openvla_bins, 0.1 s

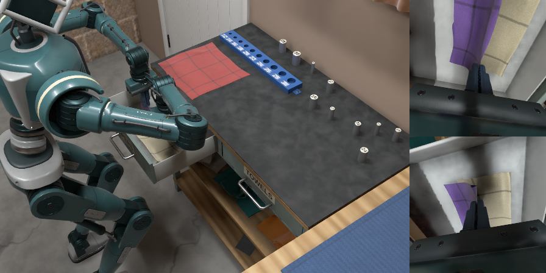R -119 -14 1623, 5 70 71, -84 42 -35, 2. L -221 -126 1746, 6 71 71, -84 42 -34, 2. Base. Camera 1884, -6 -70 -71

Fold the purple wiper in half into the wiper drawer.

125 133 129 128 128 128 0 125 132 129 128 128 128 0 128 128 128
